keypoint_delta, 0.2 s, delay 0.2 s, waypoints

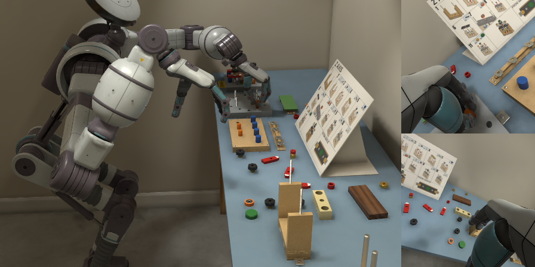R -23 610 1444, 1 100 0, 98 -1 -22, 119, tips 21 -14 152, 30 130 154, 6 130 155. L 200 838 2096, 0 100 1, -97 0 23, 5, tips 21 -45 153, 34 -71 155, 8 -70 154. Base. Camera 1696, -1 42 91, 100 3 0

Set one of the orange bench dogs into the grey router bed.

R500500500500499500500500500t500500500i500500500m500500500 L500506500505500499495500501t501494498i499506498m500501500
